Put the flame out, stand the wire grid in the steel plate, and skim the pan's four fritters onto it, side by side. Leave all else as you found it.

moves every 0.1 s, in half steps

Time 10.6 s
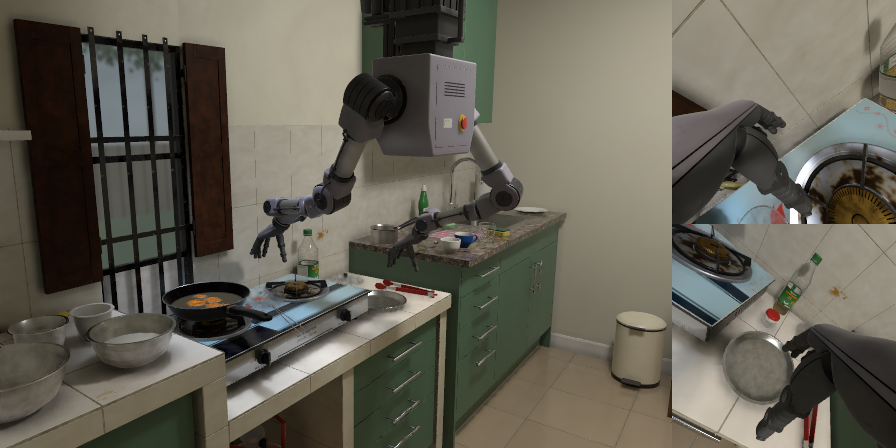C511 R565633737500600500421500562096t515488623i526605624m505606625r484606622l460602603e639555671 L442619723500600500578500438096t515512623i526395624m505394625r484394622l460398603e498551636

hold
R493496512t500503501i500497501m500496500r500496500l501497501 L481498477501492503500t500497501i500501500m500501500r500502500l500501501
R483488532500502500500t500505501m500499500l501497502 L455496442501478505500t500492502i500504501m500502500r500503500l500502501
R476482544t500518504i499491503m500495501 L437492415502470508500t500498501i500502501m500503500r500503500
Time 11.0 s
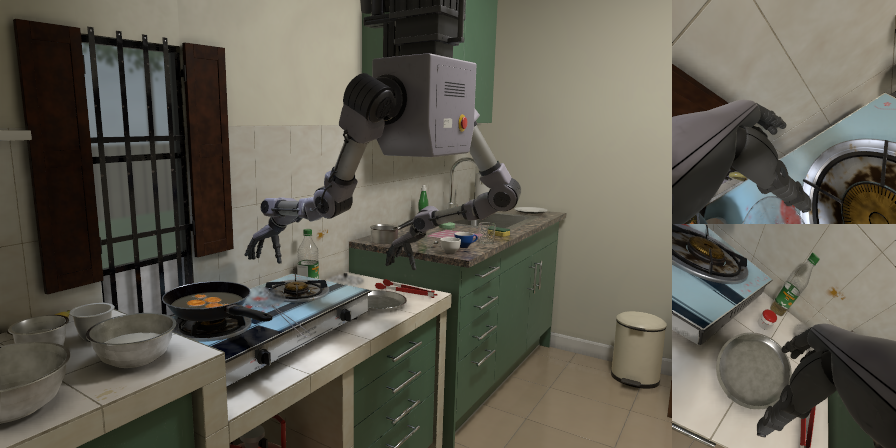C511 R563632742500600500422500563096t515492624i526603625m505604625r484602622l461599605e638555673 L436619715497600500584502446096t515507625i526397625m505395625r484396622l461400604e499553633

R475482548500504500500t500501500i500498500m500498500r500499500l500501500 L434488408502466508500t500492502i500506502m500504501r500503500l500502501
R475480548t500502500m500499500r500498500l500498501 L439484404503466511500t500501500i500502500m500501500r500501500l500499500
R475476548500504500500t500506501i500499501m500499500r500496500l501497502 L444480403503466511500t500499500i500501500r500503500l500501501
R476476546t500499500i500499500m500499500r500499500l500499500 L452476403503468514500t500493501i500502500m500502500l501502501
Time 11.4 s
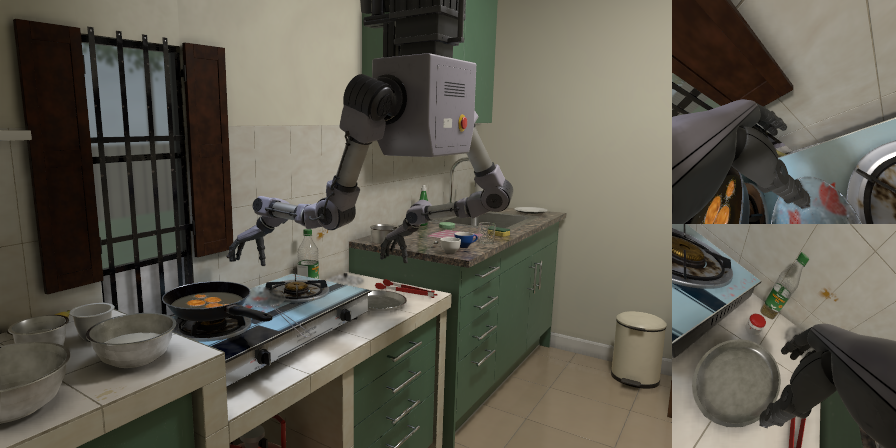C511 R558627751500600499424500564085t515500626i525599626m505602626r485599622l461597606e635557682 L424615696490599502594510468092t515505625i525400626m505397625r484399622l461401605e500560622

R478476548500504500500t500498499i500497500m500496500r500497500l500498501 L454470402503470514500t500501500i500501500m500501500r500501500l500501501
R478474548t500498498i500498499r500496500 L458466400505470515500t500501499i500502500m500504500r500502500l500502501
R480474544500504500500i500497500m500496500l500501500 L464460401505468515500t500497500i500501500m500501500r500504500l501504502
R479472546t500503500i500496500m500496500r500496500l500498501 L472456401506470518500t500484502i500507501m500503500
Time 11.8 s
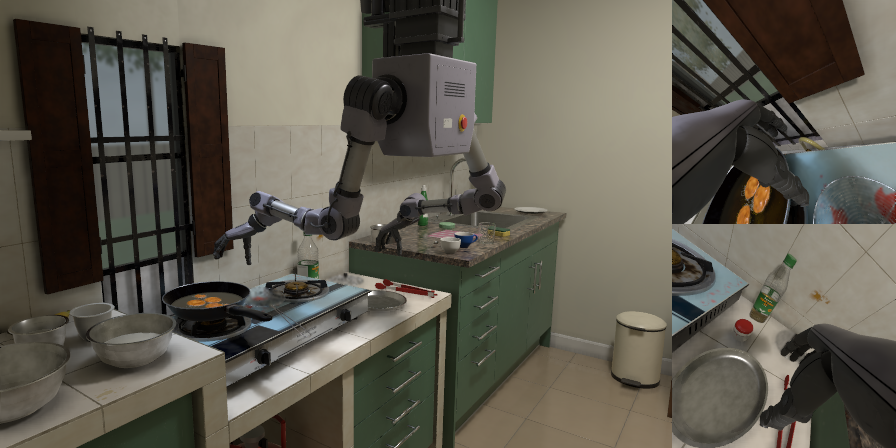C511 R554623760500600499425500566084t515498624i525596626m505598626r485596622l461597606e631558691 L416608677480598502597520487088t515504625i525402626m505400625r485402622l462404606e503565609

R479472546500504500500m500496500r500497500l501496502 L477450404507470519500t500502499i500501500
R480470544501504498500t500504500i500497500m500496500r500496500 L480446406507472519500t500505498i500502499m500505500r500502500l500502501
R481468542501504498500t500503500i500499500m500499500r500496500l501496502 L483440408509472520500t500505498r500502500
R483464543500504500500t500513501i500494501m500497500r500496500l501495502 L486434407511472521500t500499499i500502499m500505500r500503500l500502501
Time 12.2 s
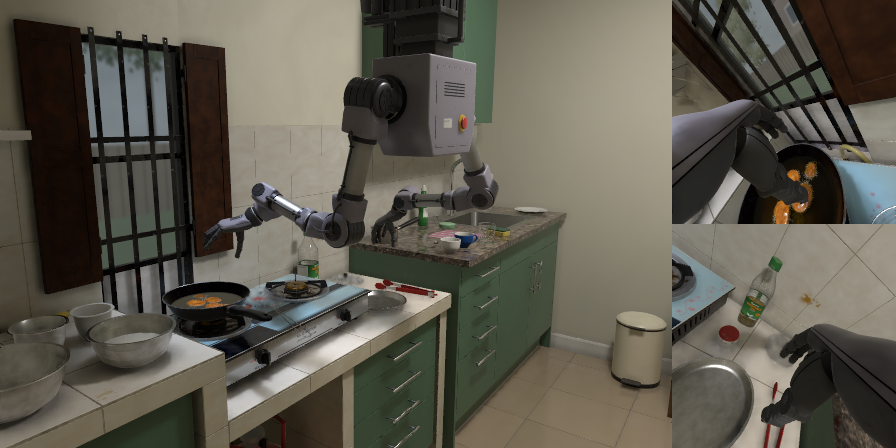C511 R550617769500600499427501568076t515502625i525592626m505593626r485591622l462592608e627558699 L411596658466594503594533509081t515502625i525406625m505404625r485405622l462406607e506568596

R486466543500504500500t500501500i500500499m500499500r500499500l500499500 L493430411513474522500t500498500i500502500m500501500r500503500l501502501
R486466543502504501500t500501500i500498500m500495500r500497500l500498501 L494428417513476524500t500487501i499508501m500504500r500503500l501502501
R484462542502506501500t500499499i500498499m500495500r500496500l501498500 L491426419515476525500t500499500i500502500m500502500
R486462538i500495500m500495500r500495500l501497500 L483432429518478525500t500499500i500501500m500504500r500503500l501502501
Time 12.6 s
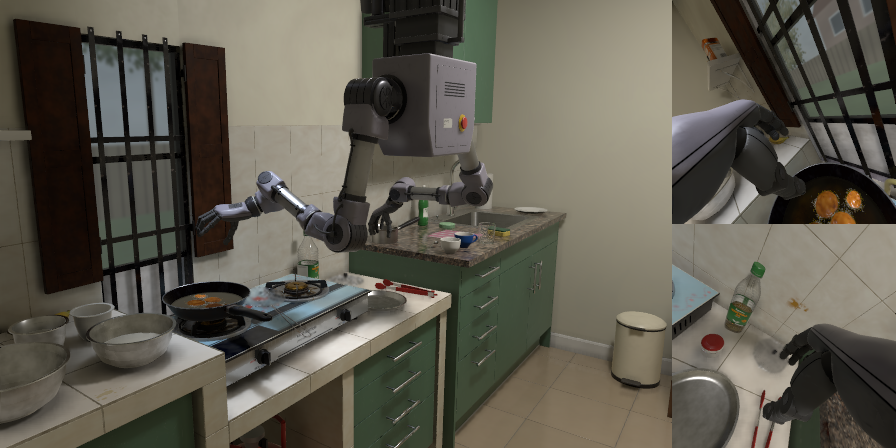C511 R547608779500600499429500571067t515507625i524588625m505588626r486587622l464586610e625556706 L408579638449586506582547532070t515495625i524411626m505408625r485408622l463409608e506568582

R485462540501504498500t500503500i500496500m500495500l501497500 L473434432519478526500t500496500i500503500r500504500l501503501
R487460541501506498500t500504500i500495500m500495500r500496500l501497500 L454460441519480526500t500501500i500501500m500501500r500501500l500501500
R488458539500506500500t500507500m500499500r500496500l501496500 L426498453520484521500t500499500i500502500m500503500r500502500l500502501
R490458539500506500500t501516498i499492499m500496499r500496500 L428534454521490520500t500499499i500501500m500504500r500503500l501502500
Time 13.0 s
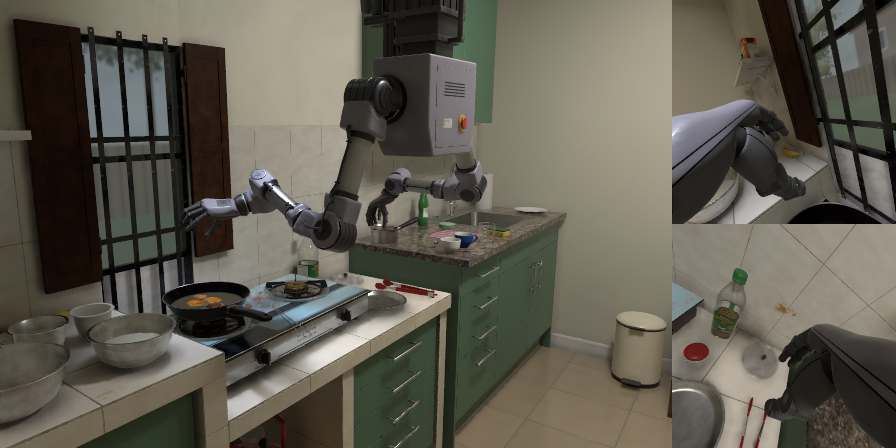C511 R544600788500600499432500573056t515513624i524582625m505584626r486582622l465582610e621554714 L396574627434574511569554549067t515494625i524413626m505412626r486412622l463411609e499565571

R490458539t500501500i500498500m500497500r500498500 L455554447524496519500t500499499i500502500l501503500
R495470527500504500500t499500500i500499500m500499500r500499500l500499500 L505558438526502518500t500498500i500503500m500503500r500503500l501503500
R500486512t499495500m500498500 L548546429527504517500t500496500r500504500l501503500
R500498500t500498500 L576528425530508516500t500485499i500507499m500504499
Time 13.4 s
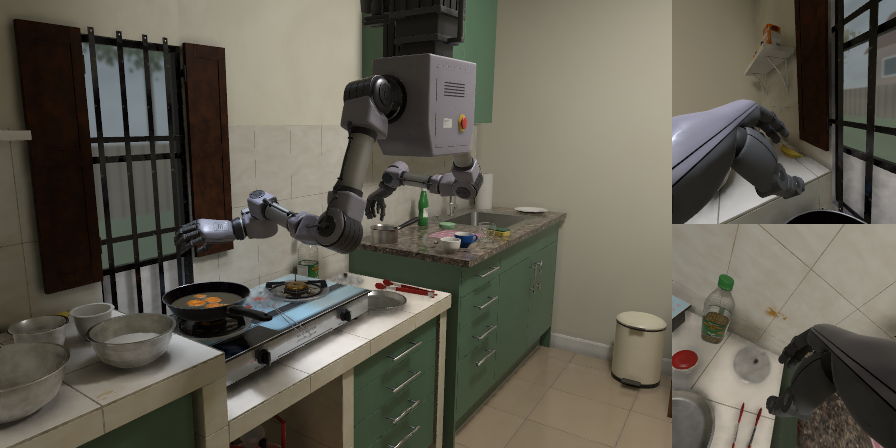C511 R543595792500600499434501575051t515515624i523580625m505581625r486581622l465580610e619552719 L398583614426562525563552558060t515490625i524416626m505415625r486416622l464416609e502561556

L589512430532510513500t500498500i500502500m500503500
L594500438534510509500t500499500i500501500m500501500r500502500l500502500
L599496438536510506500t500502500i500501500r500501500l500501500
L594498438538510500500i500503500m500503500r500503500l501503500
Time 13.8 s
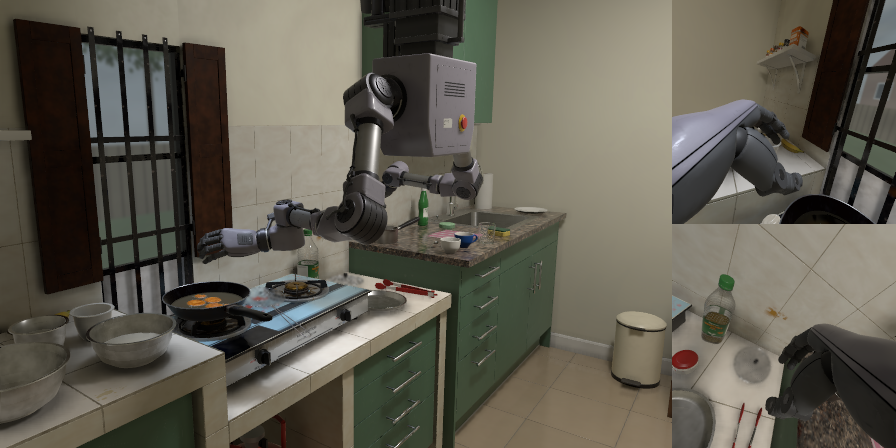C511 R543595792500600499434501575051t515514624i523580625m505580625r486581622l465580610e619552719 L416583602425551542564542564053t515486624i524419625m505417625r486418622l465418609e514550533

L588502436538510495500t500494500i500504500m500502500r500504500l501504500
L583506433538508491500t500499500i500501500r500501500l500501500
L578512433537506485500t500499500i500502500m500503500r500503500l500502500
L568514434536504482500t500498500i500502500m500501500r500503500l501503500
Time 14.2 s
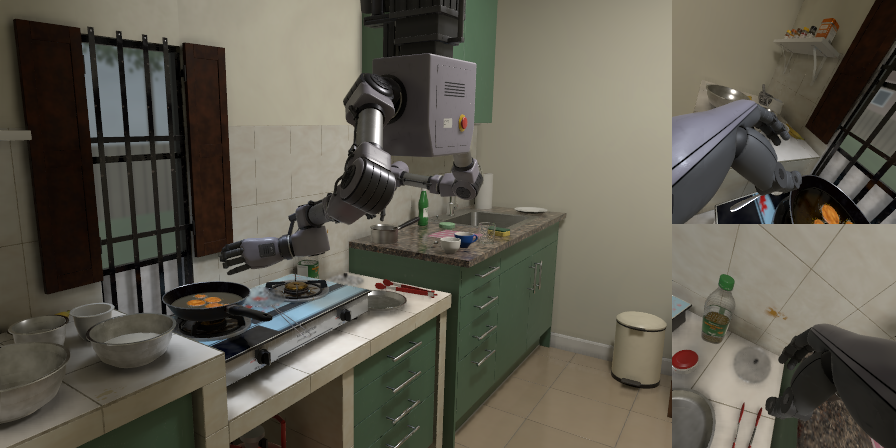C511 R543595792500600499434501575051t515514624i523580625m505580625r486581622l465580610e619552719 L436584588432541561571516568047t515484624i523422625m505421625r486422622l465421609e516530515

L558514435535502481500t501486498i499508499m500504499
L542510451525500485500t500499500i500502500m500503500l500501500
L520506475t500494499i500504500m500504500
Lt499506501i500498501m500501501
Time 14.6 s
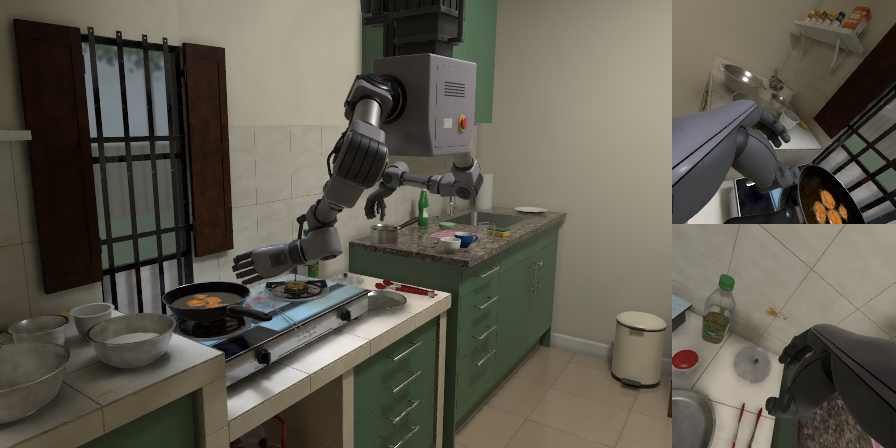C511 R543595792500600499434500575051t515514624i523580625m505580625r486581622l465580610e619552719 L443586580436537567572500569036t515477624i523427625m505425625r487424622l466423609e512516508

Li500498500
hold
L500500500 B498495504
B495484514
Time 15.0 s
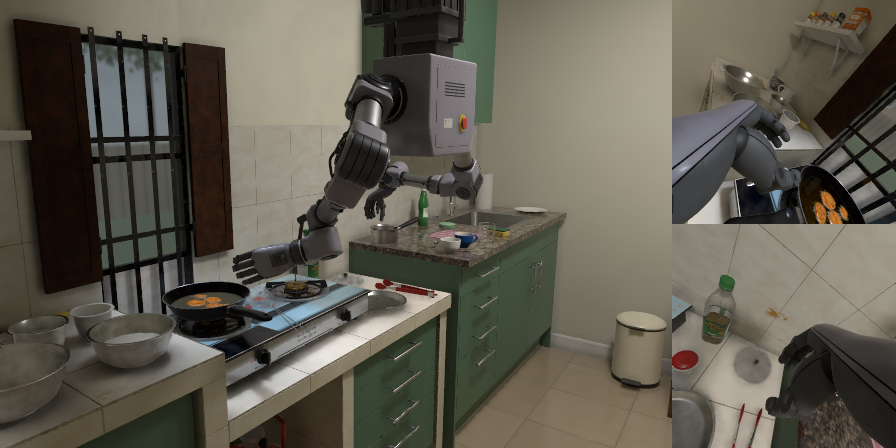C511 R543595792500600499433500575051t515514624i523580625m505580625r486581622l465580610e619552719 L443586580435537566572500570042t515482625i523424625m505424626r487424622l466423609e513517509

B490468527
B486455537
B484448542
B485449543
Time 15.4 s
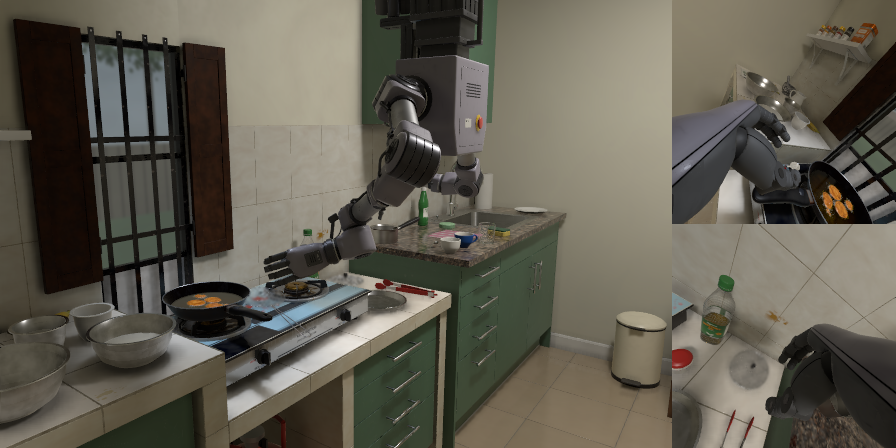C511 R541595801500600500425501567051t515514624i523580625m505580625r486581622l465580610e624552734 L466586578428537559564500577043t515482625i523424625m505424626r487424622l466423609e538517514

B487456537
B491470525
B495485512
hold
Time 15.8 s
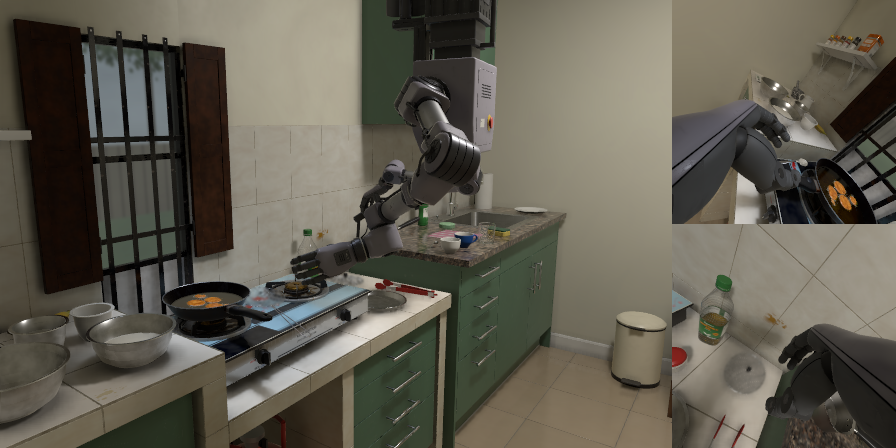C511 R540595806500600500421500562051t515514624i523580625m505580625r486581622l465580610e627552747 L479586579425537554558500581043t515482625i523424625m505424626r487424622l466423609e560517521

L495496497500500500500
hold
L502502501
hold
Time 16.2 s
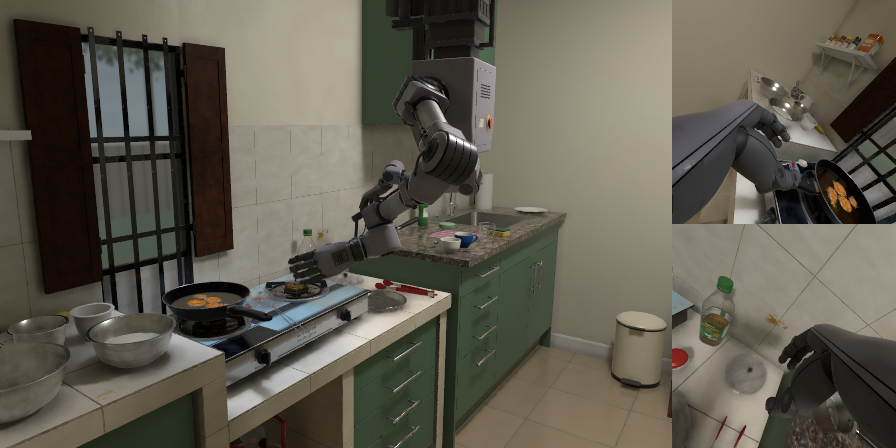C511 R539595805500600500422500562051t515514624i523580625m505580625r486581622l465580610e627552746 L478586579425537554559500581043t515482625i523424625m505424626r487424622l466423609e558517521

hold
hold
R500502500 L500502500
R500510500e500510500 L500510500e500510500
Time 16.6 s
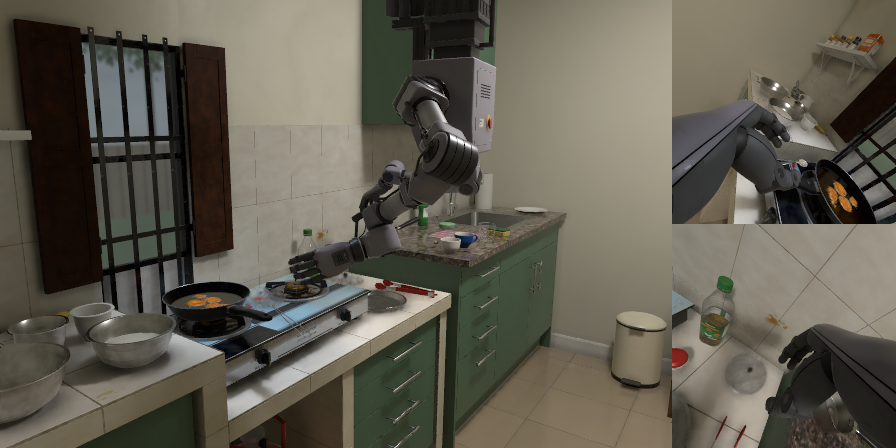C511 R539595805500600500422500562051t515514624i523580625m505580625r486581622l465580610e627552746 L478586579425537554559500581043t515482625i523424625m505424626r487424622l466423609e559517521

R500522500e500522500 L500522500e498522499
R500534500e500536500 L500534500e498534499
R500544500e498542499 L500544500e503546502
R500554500e496548495 L500554500e515556507
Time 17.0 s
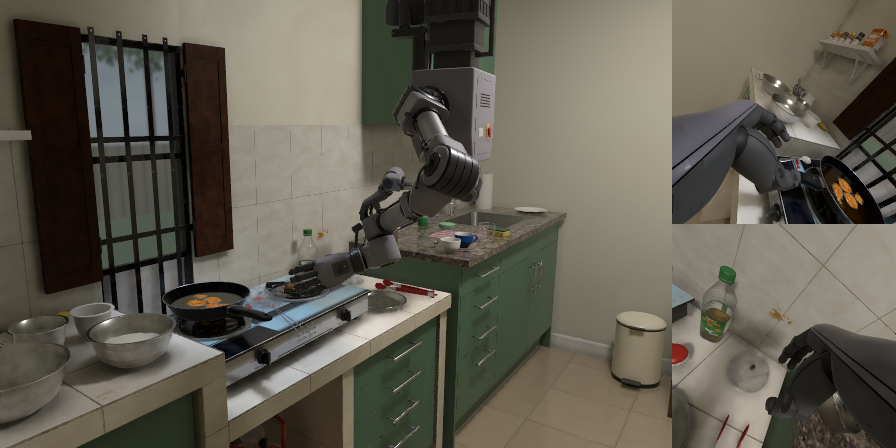C511 R539603806500600499422500562051t515514624i523580625m505580625r486581622l465580610e627559746 L478594579425537554559500581043t515482625i523424625m505424626r487424622l466423609e559524521

R500550500e498546496 L500550500e511552505
R500544500e498544499 L502544501e503544502
R500540500e500542500 L500540500e498540499
R500542500e500542500 L500542500e500542500
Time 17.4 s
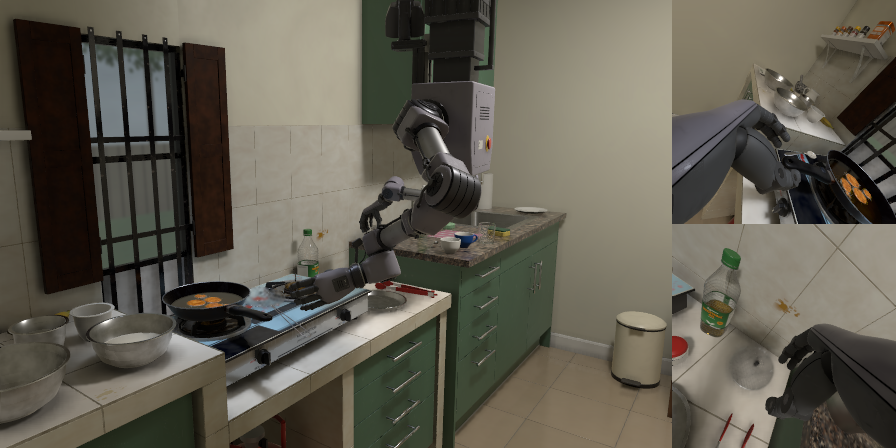C511 R539613806500600500422500562051t515514624i523580625m505580625r486581622l465580610e626568746 L478604579425537554559500581043t515482625i523424625m505424626r487424622l466423609e561534522

R500540500e500542500 L500542500e497540498
R500542500e500544500 L500542500e497540498
R500542500e500544500 L500542500e498542499
R500542500e500542500 L500542500e498542499
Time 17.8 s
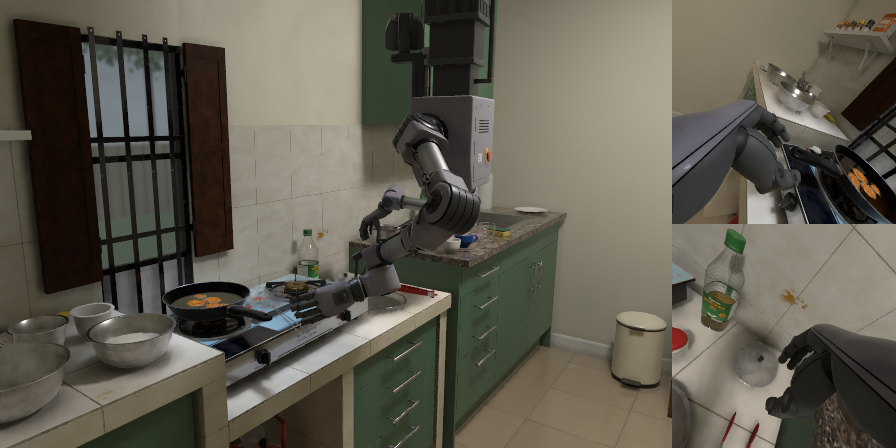C511 R539622806500600500422500562051t515514624i523580625m505580625r486581622l465580610e626577746 L478613579425537554559500581043t515482625i523424625m505424626r487424622l466423609e561543522

R500544500e500542500 L500544500e502544501
R500542500e500542500 L500542500e498542499
R500542500e500544500 L500542500e500542500
R500542500e500544500 L500542500e498542499
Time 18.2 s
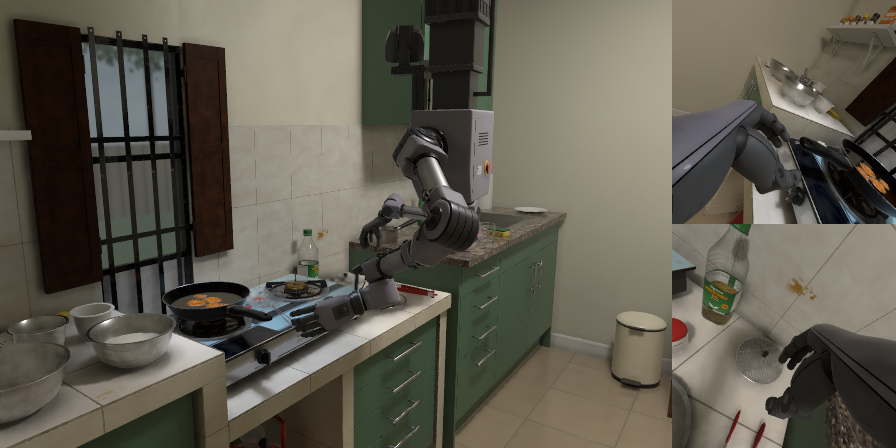C511 R539631806500600499422500562051t515514624i523580625m505580625r486581622l465580610e626586746 L478622579425537554559500581043t515482625i523424625m505424626r487424622l466423609e561552522

R500542500e500542500 L500542500e498542499
R500536500e502540504 L500536500e491536495
R500526500e503534507 L500526500e482524491
R500514500 L500514500e487512494
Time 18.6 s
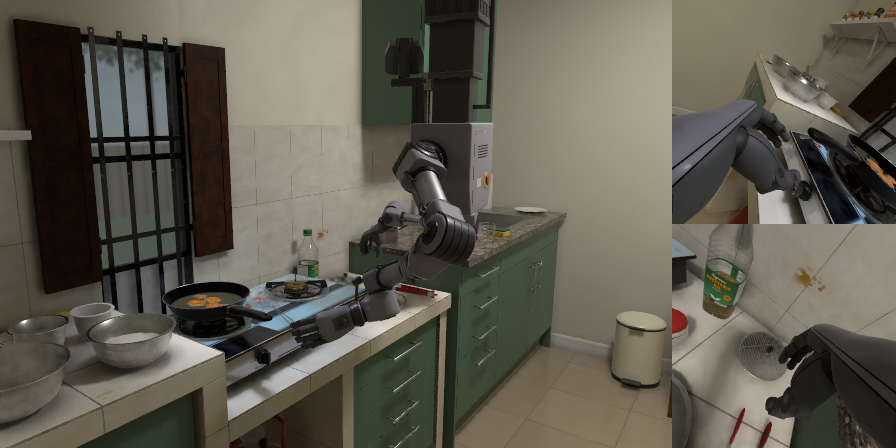C511 R539637805500600499422500562051t515514624i523580625m505580625r486581622l465580610e627594746 L478629579425537554559500581043t515482625i523424625m505424626r487424622l466423609e559559521

hold
hold
hold
hold
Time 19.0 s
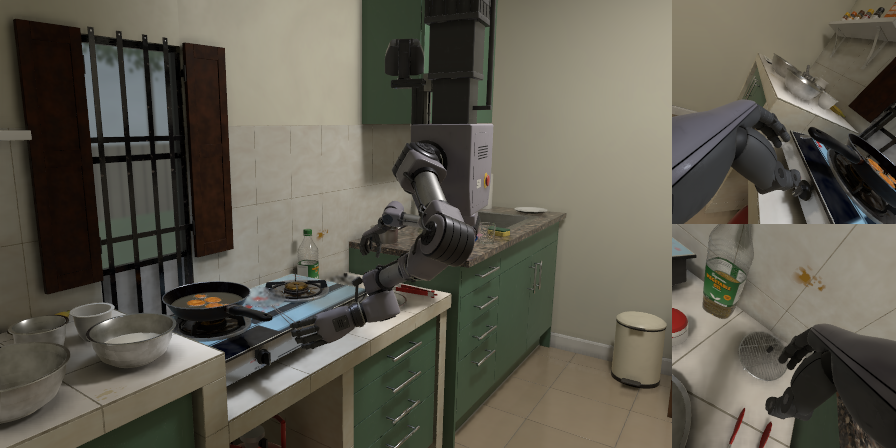C511 R539637806500600500422500562051t515514624i523580625m505580625r486581622l465580610e627595746 L478629579425537554559500581043t515482625i523424625m505424626r487424622l466423609e559559521

R472514516t500501500r500499500 L495540501r500501500l500501500
R445528532t500503500i500499500m500499500r500498500l500498500 L488580504t500499500i500501500m500501499
R431532540t500511499i500495500m500497500 L484592511r500501500
R432532538t500502500i500497500r500498500 L481584516t500498500m500502500r500502500l500502500
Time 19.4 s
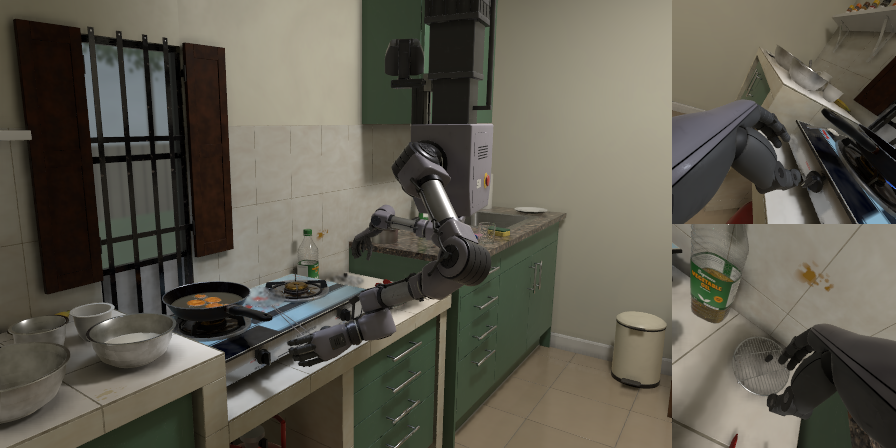C511 R530642811500600499422501562046t515518624i523578625m505579625r486579622l465579609e613599745 L475641580425537554559500581041t515481625i523425625m505425625r487424622l466424609e570574530

R433534537t500504500i500497500r500498500l500499500 L463574526t500499500m500500501r500504500l501503500
R430536537t500497500m500499500 L444566538t501492499i500504500m500502500r500505500l501505500
R429532539t500498500l500498500 L438546544t500498500i500501500r500501500l500501500
R434530535r500499500 L446532539t500497500i500503500m500505500r500503500l501503500
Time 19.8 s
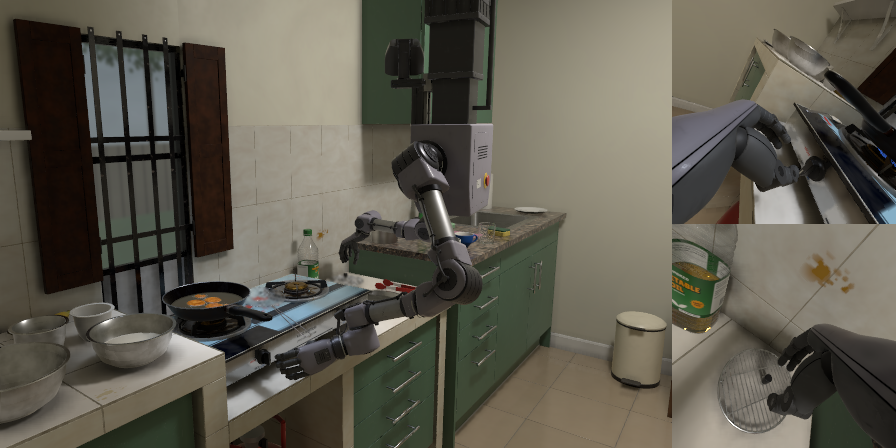C511 R515650820500600499421501562043t515518624i523576625m505576625r487577622l466577609e591597746 L464655588425537554559500581035t515477624i523427625m505427625r487428622l467428609e571590545

R461520521i500501500l500499500 L454524533t500498500i500504500m500505500r500503500l501503500
R486508508 L455522531t500496500m500505500r500504500l501504500
L466518526t500499500i500502500m500501500
L474514519t500492498i500504499m500502499
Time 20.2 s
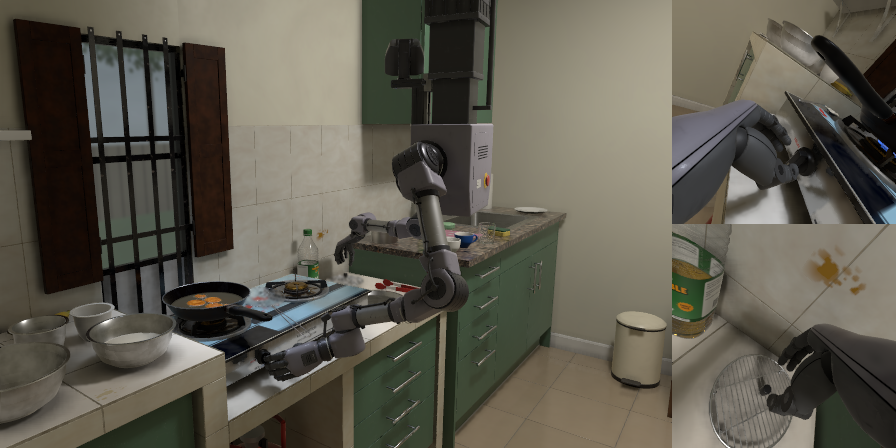C511 R511651822500600499421500562044t515518624i523576625m505576625r487577622l466577609e583594747 L456659594425537554559500581028t515474624i522431625m505432625r487433622l468432609e565598553

L477512514t500499500i500501500m500501500
L480510514t500499500
L488508509t501492498i500504499m500503499
L495502504t500501500i500499500m500500501
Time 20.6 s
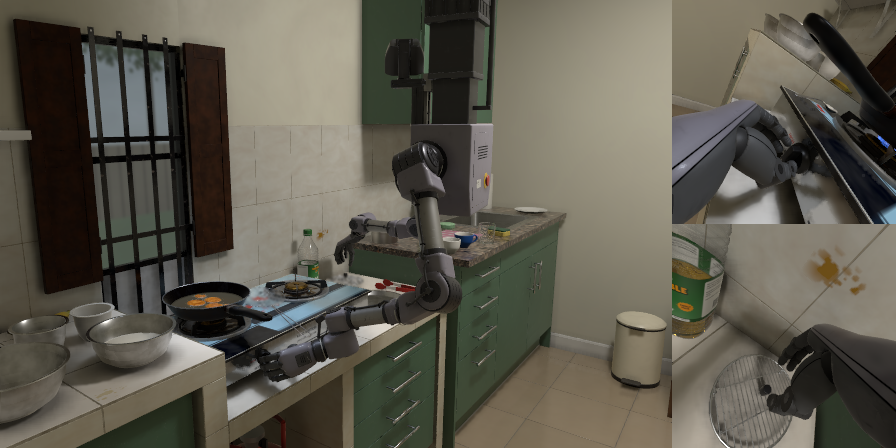C511 R511651822500600500422500562044t515518624i523576625m505576625r487577622l466577609e583594746 L452661597425537554559500581019t516468623i522434624m505434625r487433622l468432609e563601557

Lt500503501i500500501m500500501
Lt499506502i500499501
Lt500503501
Lm500500499
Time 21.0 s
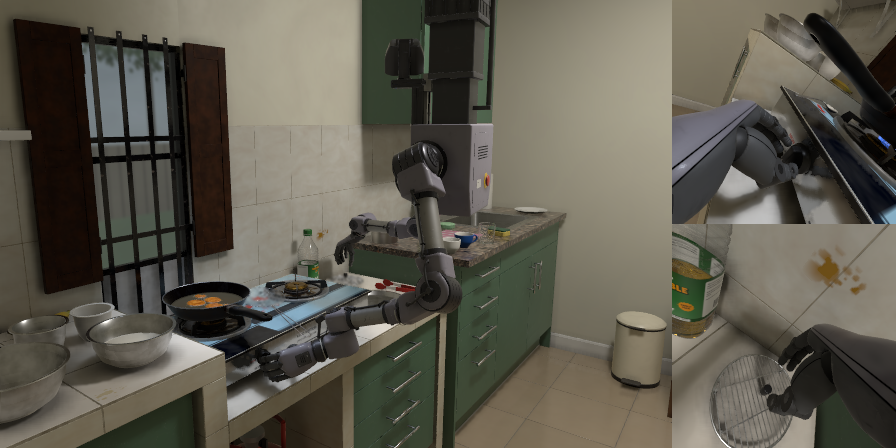C511 R511651821500600499422500562044t515518624i523576625m505576625r487577622l466577609e583594746 L452661597425537554559500581025t515473625i522433625m505434626r487433622l468432609e563600557

Lt500496500i500504500m500505500r500503500l501503500
Lt500494500i500505500m500506500r500505500l501505500
Lt500499500i499506500r500505500l501505500
Lm500506499r500505500l501505500
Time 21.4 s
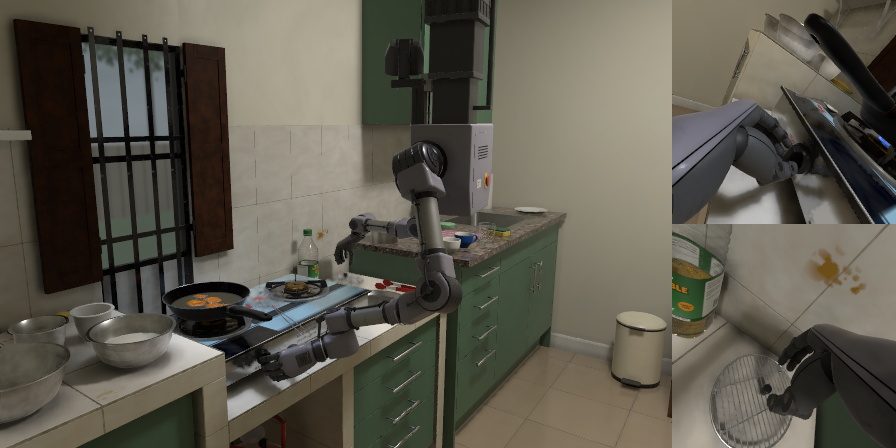C511 R511651821500600499422500562044t515518624i523576625m505576625r487577622l466577609e583594746 L453661597425537554558500581018t515471625i522436626m505439626r488437622l468436609e563600557

Li500501499m500506499r500505500l501505500
Lm500505500r500505500l501505500
Lm500504500r500505500l501505500
Lt500498500m500499500r500504500
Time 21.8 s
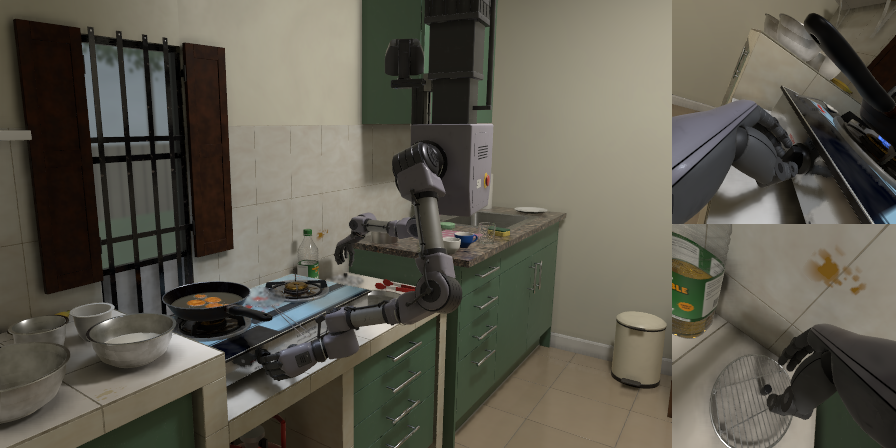C511 R511651821500600499422500562044t515518624i523576625m505576625r487577622l466577609e583594746 L452661596425537554559500581016t515472625i522436625m505445626r488444622l470443609e563600557

Lt501485496i499507498m500503498
Lt503472490i499514496m500506497
Lt504466484i498520493m500509496
Lt503475489i499517494m500507496
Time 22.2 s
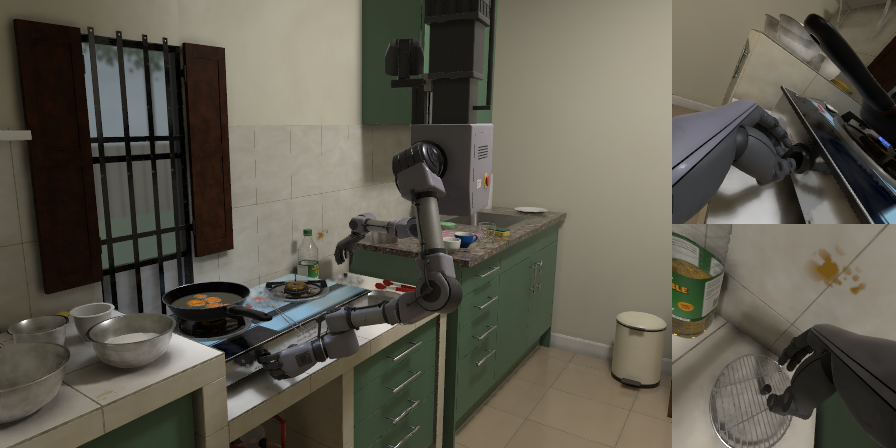C511 R511651822500600500422500562044t515518624i523576625m505576625r487577622l466577609e583594746 L453661597425537554558500581010t515466623i522436626m505445625r489446622l470444609e563600557

L500500500490506508500t503479492i499516495m500506497
L498500499470516522500t503476490i499518494m500507497
L500500500455524531500t504471486i498520492m500508496
L499500502451526534500t503469484i498521491
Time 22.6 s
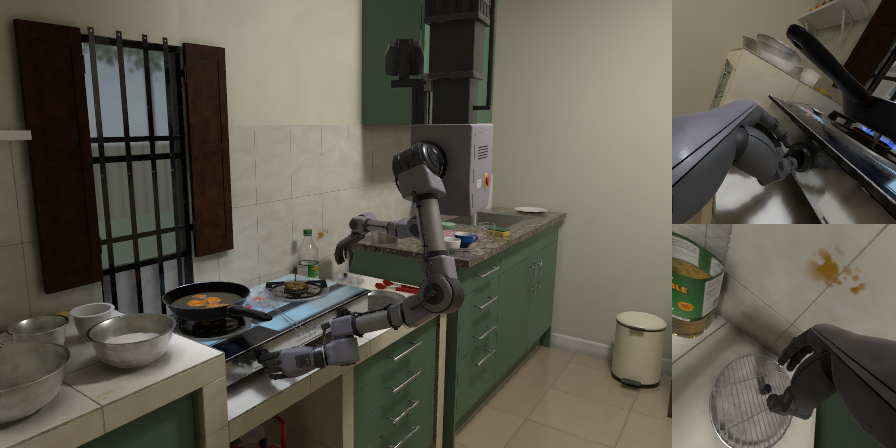C511 R512651822500600500422500562044t515518624i523576625m505576625r487577622l466577609e583594746 L453661596425537554564522574010t517466624i522436626m505447624r489446622l470444609e565603563

L497500501451526534500t502466484i498524491m500509497r500501500l500501500
L498500503448526536500t501466484i498523492m500507497r500503500l501503500
R499500502 L497500505444528538500
L497502505441532539500
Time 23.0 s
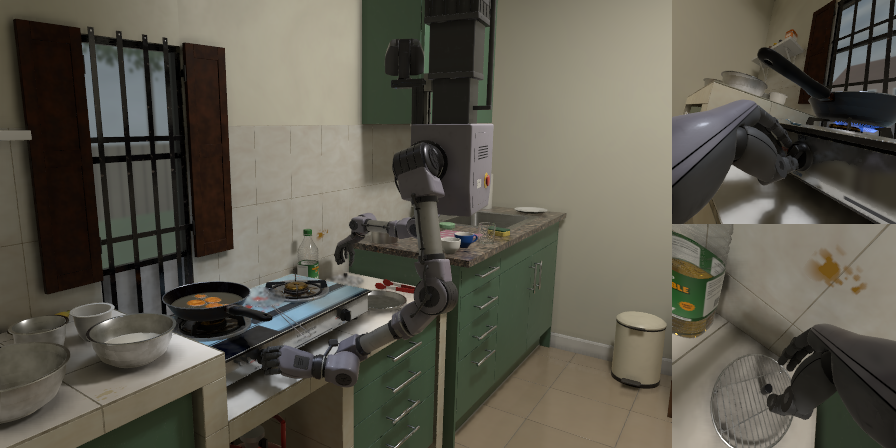C511 R512652821500600499422500562044t515518624i523576625m505576625r487577622l466577609e583594746 L453661596424536553563561548011t518467624i522435626m505448624r489448622l471447609e564607572

L496504507437536541500
L495504509435536542500
L494504510435534542500t503466483m500509495
L491504511433534544500t504475488i498526491
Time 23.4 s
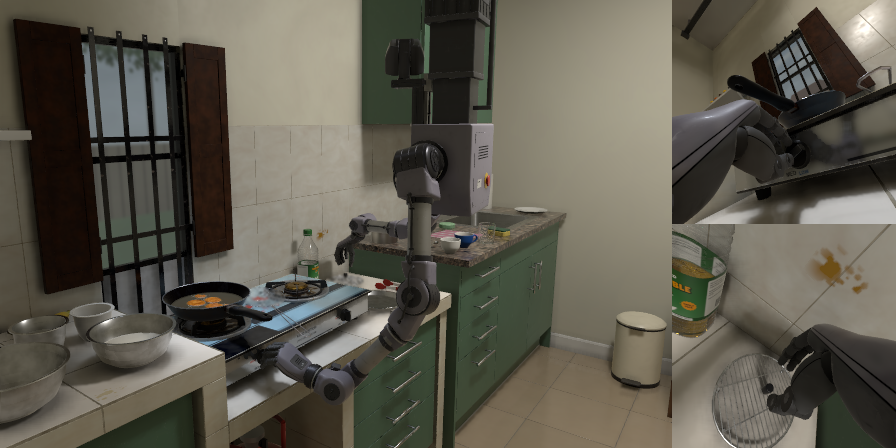C511 R512652821500600499422501562044t515518624i523576625m505576625r487577622l466577609e583594746 L454660595424536554544590501006t515460622i522432627m505446625r489448622l471447609e553608573

L490506513435532542500
L490506513433532544500t504473486i498527490
L490508513433534544500
L490508513435532542500
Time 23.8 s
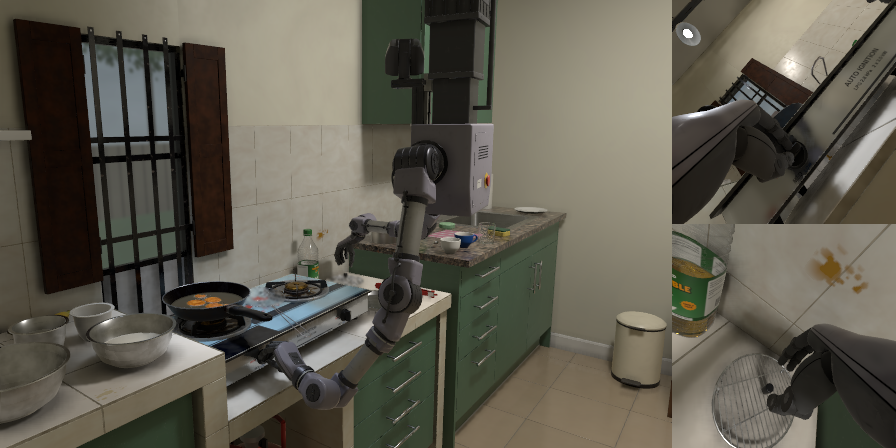C511 R512652821500600499422501562044t515518624i523576625m505576625r487577622l466577609e583594746 L454660595425537555509588453001t516458622i522441625m505444625r489448622l471447609e541606570

L490506513435532545500
L492506514435532545500
L492508514435532545500
L492508514435532545500
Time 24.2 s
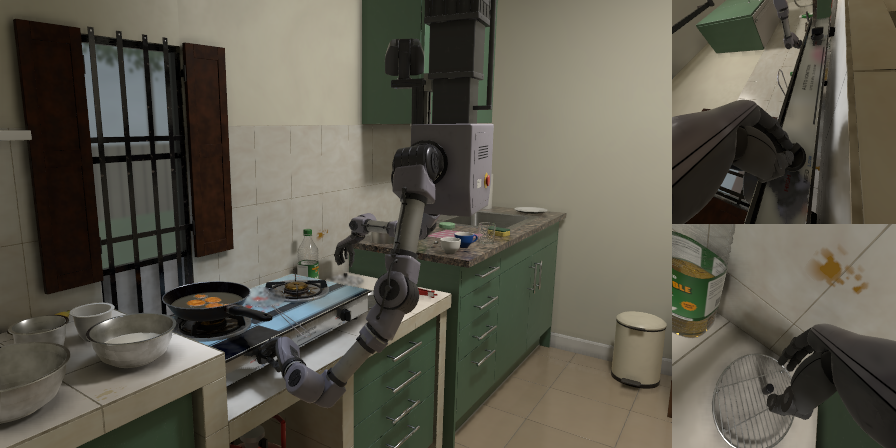C511 R512652821500600499422501562044t515518624i523576625m505576625r487577622l466577609e583594746 L454660595425537555466550420001t517456621i522439625m505442626r489448622l471447609e537602563

L492508514434534547500
L490510513434532547500
L490510513435532545500
L487508513435532545500
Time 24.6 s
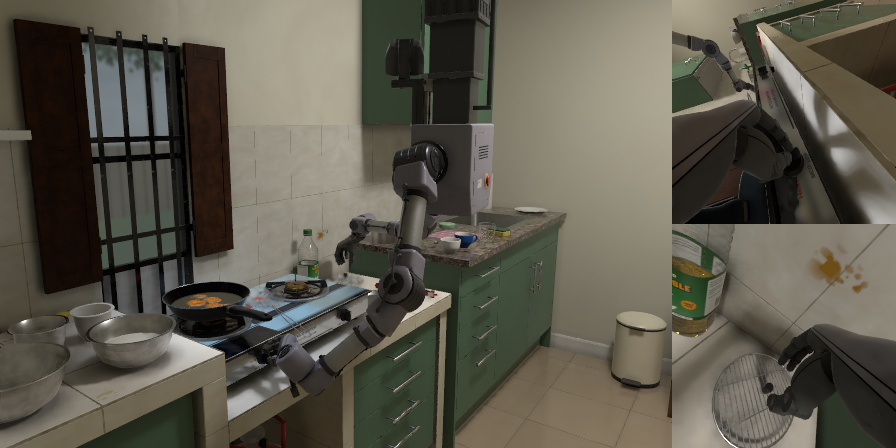C511 R512652821500600499422501562044t515518624i523576625m505576625r487577622l466577609e583594746 L455660595425538555440497420000t514456620i521443624m505442626r489448622l471447609e539597552

L486506512434532547500
L486506512437532546500
L486506512444528541500t504479490i499515494m500513494r500497501l500499500
L483506513466518526500t501489495i499507497m500504497r499491502l499494500
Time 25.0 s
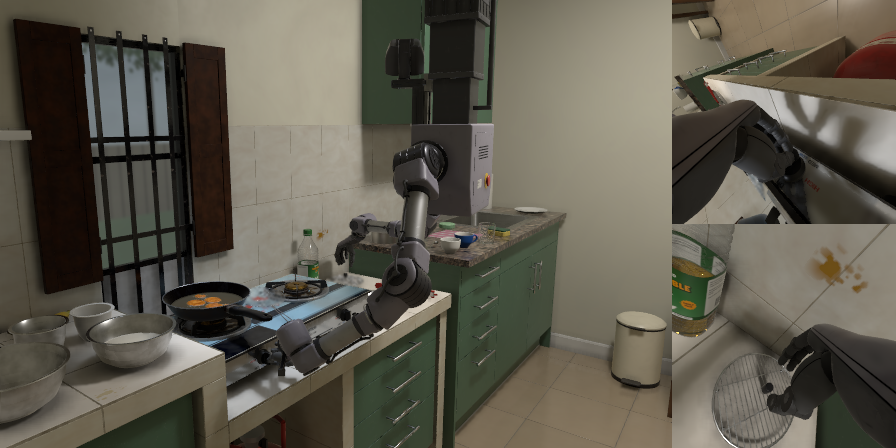C511 R512652821500600499422501562044t515518624i523576625m505576625r487577622l466577609e583594746 L455661595425538555434450444000t517458621i521447623m505445626r489448622l471447609e541590543

Lt499508502i501492501m500493499r499487501l497487500
Lt498520504i501483503m500486501r498483500l497486500
L484500514t498522504i502482503m500487500r499488500
Lt498517501i502481503m500491500r499492500l498493500
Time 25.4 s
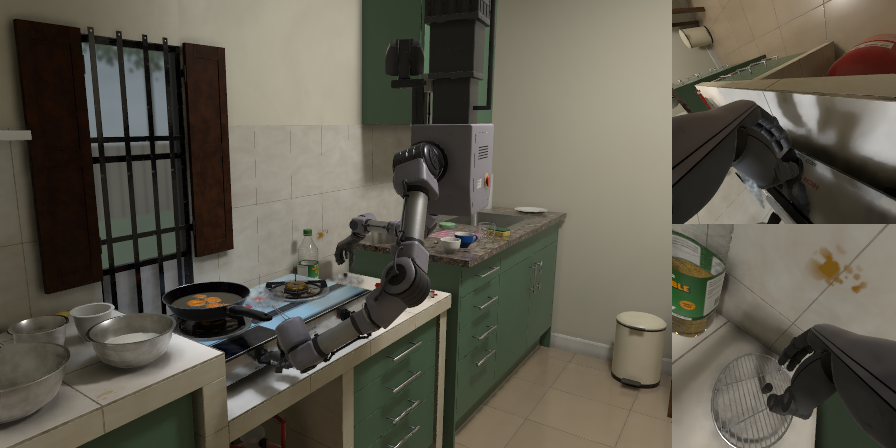C511 R512652821500600499422501562044t515518624i523576625m505576625r487577622l466577609e583594747 L453661596426538555434447447029t515476625i522432625m505431625r487431622l468432609e540590543

Lt499505500i501487502
Li500496501
L507496497t499500500i500501500m500498500r500498500l499497500
L518490490i500503500
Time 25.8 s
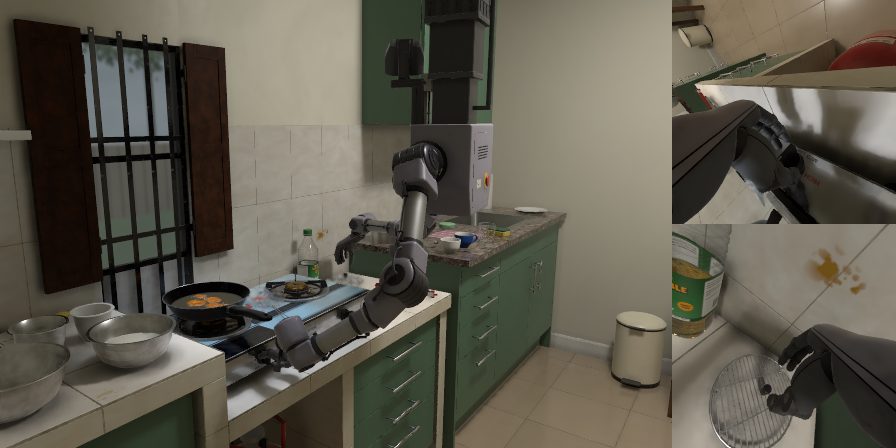C511 R511651822500600500422500562044t515518624i523576625m505576625r487577622l466577609e583594747 L453661597425538555434447447037t515479625i523426626m505428625r487428622l467428609e540590544

L531486479t500501499i500501499m500498500r500497500l499497500
L541480467t500502500m500498500
L548476464i500498500m500498500r500498500l500498500
L552474461t500502500m500498500r500498500l500498500
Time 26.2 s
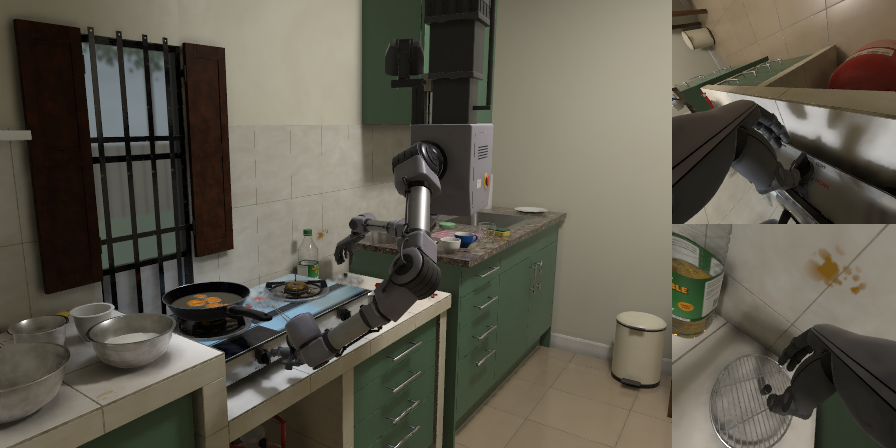C511 R511651822500600499422500562044t515518624i523576625m505576625r487577622l466577609e583594747 L462656590426538555434447447040t514481624i523425625m505426625r487425622l466425609e544582535

L552476464
L532486478i500499500m500499500
hold
L499500502
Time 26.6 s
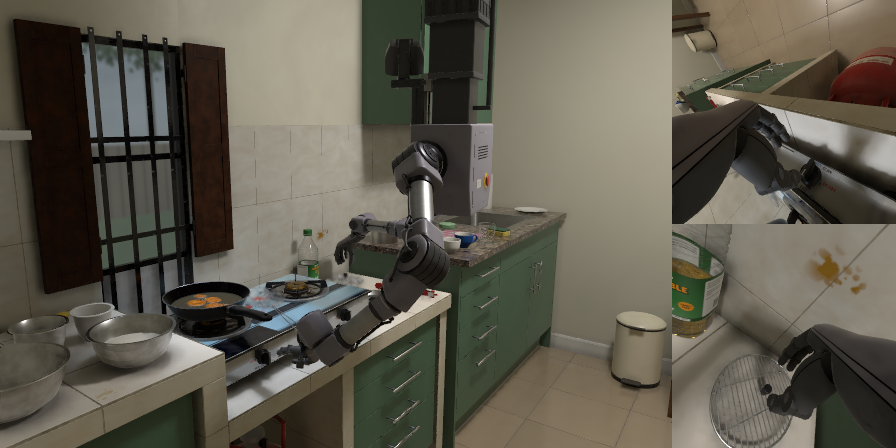C511 R511652821500600499422500562044t515518624i523576625m505576625r487577622l466577609e583594747 L468654586426538555434447447042t514482624i523424625m505424625r487424622l466424609e548573528

hold
R501506498t500502500i500498500m500498500r500497500l500498500
R500522500i500499500m500499500
R499536502t500500501r500498500l500499500
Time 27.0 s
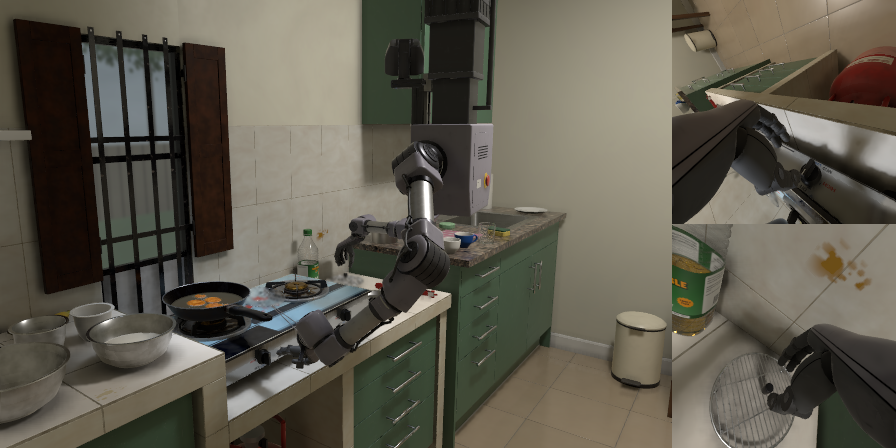C511 R511654822500600499422500562041t515519624i523575625m505575625r487574622l466575609e583594746 L468654586425538555434447447043t514482624i523424625m505424625r487424622l466424609e548573528

R499542502502500501500t500502500i500497500m500497500r500497500l500498500
R502544501t500504500i500496500m500495500r500495500l501496500
R502542501t500505500i500496500r500495500l501496500
R499536502t500504500i500496500m500496500l501496500
